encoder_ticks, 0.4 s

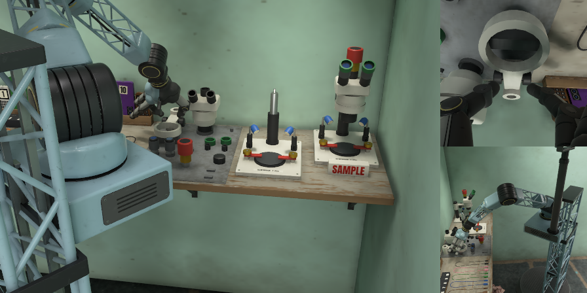R joints -76 62 -47 104 -63 -29 3, 668 536 93, 45 35 -82, -61 79 0, 46, tips 0 -36 176, 30 125 157, 0 33 178, -30 123 159. Torso joints 603. Base. Camera -305 -753 717, 62 66 -43, 73 -69 -1
1182,2751,1519,3231,1336,1716,2081,46,0,-36,176,30,125,157,0,33,178,-30,123,159,603,0,0,2048

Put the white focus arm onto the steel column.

1180,2783,1520,3225,1387,1709,2050,46,0,-36,176,30,125,156,0,33,178,-30,125,156,603,0,0,2048
